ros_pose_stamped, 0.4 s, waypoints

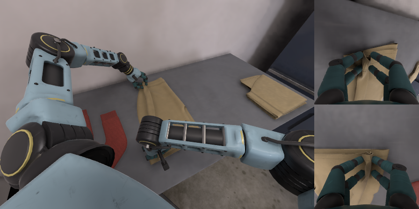R 271 165 228, 17 2 -98, -87 47 -14, 15, tips 18 -14 130, 19 18 129, -19 18 129, -19 -11 130. L 557 496 232, 47 -25 -85, 75 -40 53, 15, tips 18 16 131, 19 -15 129, -19 -18 130, -19 12 130. Base. Head 37 49. Camera 116 50 739, 52 40 -75, 60 -80 0
right_pose: {position: {x: 0.2713, y: 0.1650, z: 0.2277}, orientation: {x: -0.513, y: 0.854, z: -0.036, w: 0.080}}
right_gripper: {position: 0.0155}
right_thumb: {thumb_x: 0.0182, thumb_y: -0.0135, thumb_z: 0.1299}
right_index: {index_x: 0.0186, index_y: 0.0181, index_z: 0.1291}
right_middle: {middle_x: -0.0186, middle_y: 0.0184, middle_z: 0.1290}
right_ring: {ring_x: -0.0186, ring_y: -0.0108, ring_z: 0.1296}
left_pose: {position: {x: 0.5567, y: 0.4957, z: 0.2316}, orientation: {x: 0.823, y: 0.495, z: 0.144, w: 0.237}}
left_gripper: {position: 0.0147}
left_thumb: {thumb_x: 0.0185, thumb_y: 0.0157, thumb_z: 0.1306}
left_index: {index_x: 0.0186, index_y: -0.0152, index_z: 0.1295}
left_middle: {middle_x: -0.0186, middle_y: -0.0175, middle_z: 0.1297}
left_ring: {ring_x: -0.0186, ring_y: 0.0124, ring_z: 0.1304}
base: {forward: 0.0000, left: 0.0000, turn_left: 0.000}
head: {pan: 0.649, tilt: 0.851}

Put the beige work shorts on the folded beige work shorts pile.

right_pose: {position: {x: 0.2716, y: 0.1649, z: 0.2277}, orientation: {x: -0.515, y: 0.857, z: -0.016, w: 0.034}}
right_gripper: {position: 0.0371}
right_thumb: {thumb_x: 0.0183, thumb_y: -0.0272, thumb_z: 0.1313}
right_index: {index_x: 0.0186, index_y: 0.0257, index_z: 0.1307}
right_middle: {middle_x: -0.0186, middle_y: 0.0270, middle_z: 0.1313}
right_ring: {ring_x: -0.0186, ring_y: -0.0269, ring_z: 0.1312}
left_pose: {position: {x: 0.5553, y: 0.4961, z: 0.2329}, orientation: {x: 0.838, y: 0.504, z: 0.106, w: 0.177}}
left_gripper: {position: 0.0377}
left_thumb: {thumb_x: 0.0185, thumb_y: 0.0259, thumb_z: 0.1308}
left_index: {index_x: 0.0186, index_y: -0.0266, index_z: 0.1311}
left_middle: {middle_x: -0.0186, middle_y: -0.0268, middle_z: 0.1310}
left_ring: {ring_x: -0.0186, ring_y: 0.0272, ring_z: 0.1309}
base: {forward: -0.0002, left: 0.0000, turn_left: 0.000}
head: {pan: 0.643, tilt: 0.851}
